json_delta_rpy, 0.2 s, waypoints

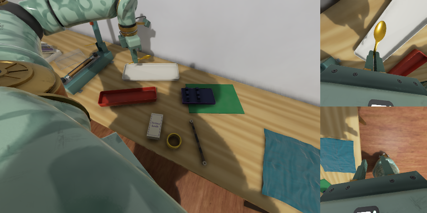R 402 -416 175, -1 0 -100, -81 -58 0, 40. L 495 475 73, -1 0 -100, -29 -96 0, 5. Base. Camera 254 49 421, 36 37 -86, 72 -69 0

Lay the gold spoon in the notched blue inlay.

{"right": {"position": {"x": 0.2, "y": -0.1, "z": -0.2}}, "left": {"position": {"x": 27.5, "y": -91.5, "z": 0.1}, "rotation": {"roll": -0.4, "pitch": 0.0, "yaw": -8.6}}, "base": {"forward": 0.2, "left": -0.6, "turn_left": 0.0}}
